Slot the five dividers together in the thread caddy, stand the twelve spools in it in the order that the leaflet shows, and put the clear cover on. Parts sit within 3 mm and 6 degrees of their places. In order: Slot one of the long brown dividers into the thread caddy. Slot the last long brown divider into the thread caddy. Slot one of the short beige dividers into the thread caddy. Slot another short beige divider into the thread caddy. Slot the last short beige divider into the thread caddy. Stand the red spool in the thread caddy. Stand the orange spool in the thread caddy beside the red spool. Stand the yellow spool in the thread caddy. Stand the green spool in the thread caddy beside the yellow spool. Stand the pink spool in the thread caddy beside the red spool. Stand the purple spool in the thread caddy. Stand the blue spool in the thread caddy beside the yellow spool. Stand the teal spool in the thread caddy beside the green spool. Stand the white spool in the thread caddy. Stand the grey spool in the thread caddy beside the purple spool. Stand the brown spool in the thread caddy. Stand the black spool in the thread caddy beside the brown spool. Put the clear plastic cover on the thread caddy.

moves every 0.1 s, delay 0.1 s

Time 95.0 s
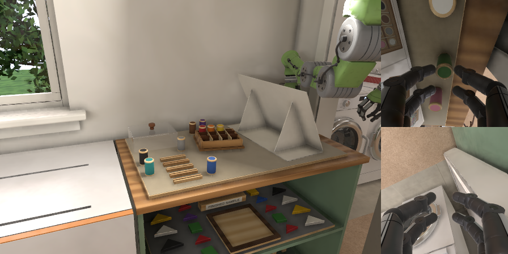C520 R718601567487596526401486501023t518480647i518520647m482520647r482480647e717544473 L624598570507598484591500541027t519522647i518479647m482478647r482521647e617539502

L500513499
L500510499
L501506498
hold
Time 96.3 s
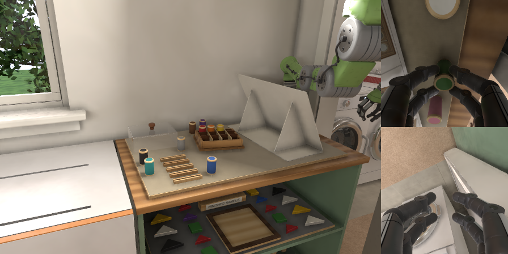C520 R718601567487596526401486501023t518480647i518520647m482520647r482480647e717544473 L624605570507598484591500541012t519513648i518485647m482484647r482515647e617543503

Lt500496498i500505498m500504499r500497499
Lt500495498i500507497m500506498r500496498
L500497499
L500490499i500506498
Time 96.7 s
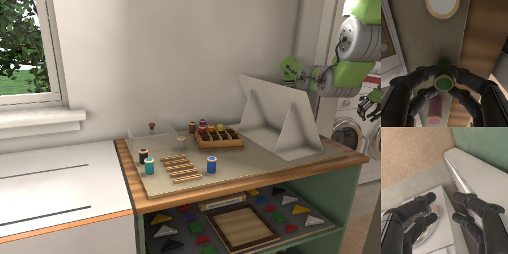C520 R718601567487596526401486501023t518480647i518520647m482520647r482480647e717544473 L624605570507598484591500541010t519512647i518486647m482485647r482514647e617543503

L499480498m500505498
L494467497501497501500
L488456496502495502500
L480450495503492503500
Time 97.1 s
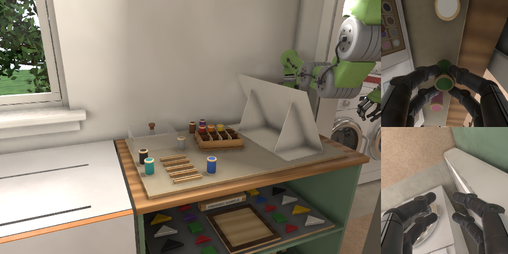C520 R718602567487596526401486501023t518480647i518520647m482520647r482480647e717544473 L622595570507599485590500544010t519512647i518486647m482486647r482514647e616539502

L474450494504489503500
L469453494505486504500
L466455493505485504500
L464456493506484504500
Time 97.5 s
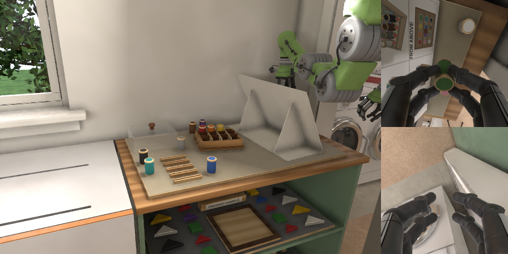C520 R718601567487596526401486501023t518480647i518520647m482520647r482480647e717544473 L611575569504600494581500558010t519512647i518486647m482486647r482514647e612531498

L463457493506484503500
L462458492507485503500
L462458491507485502500
L462459490507485501500
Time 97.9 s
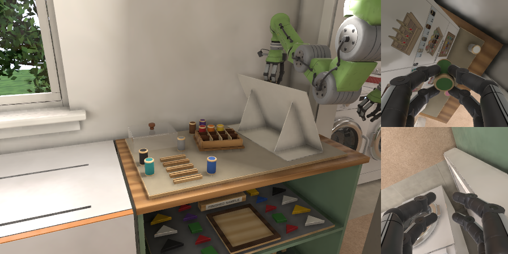C520 R718601567487596526401486501023t518480647i518520647m482520647r482480647e717544473 L595557566501600505566496575010t519512647i518486647m482486647r482514647e606524493

L462459489508486501500
L461460488508486500500
L459464487508486499500
L456474483506485498500
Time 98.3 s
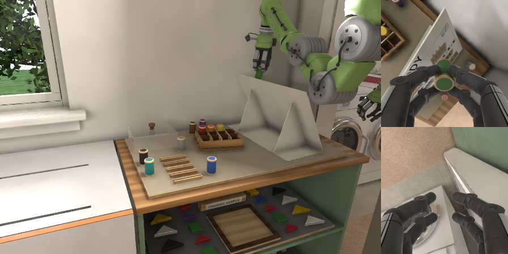C520 R718601567487596526401486501023t518480647i518520647m482520647r482480647e717544473 L578540563499599516549486586010t519512647i518486647m482486647r482514647e599517488

L454487478504484496500
L458506474501484495500
L463524472498485494500
L470536472495486493500
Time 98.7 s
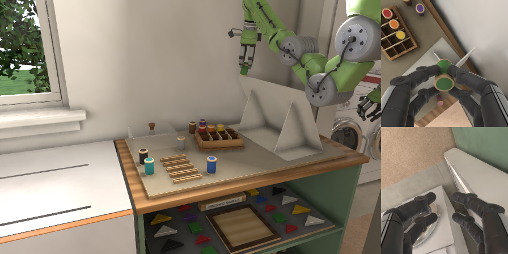C520 R717601567487596526401486501023t518480647i518520647m482520647r482480647e717544473 L559539554501598521527480594010t519512647i518486647m482486647r482514647e590517483

L475540473494486492500
L479543474492485492500e489517490
L482545475492485492500e490516492
L485547476492486492500e492516492
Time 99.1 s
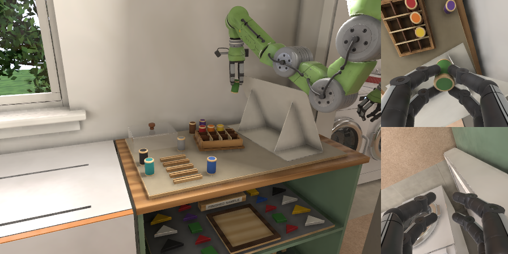C520 R718601567487596526401486501023t518480647i518520647m482520647r482480647e717544473 L549556543509599512504488599010t519512647i518486647m482486647r482514647e584525477

L487549478492487493500e492519493
Re500500502 L490548483493490495500e494521496
L493546488495493497500
L497535493498496499500
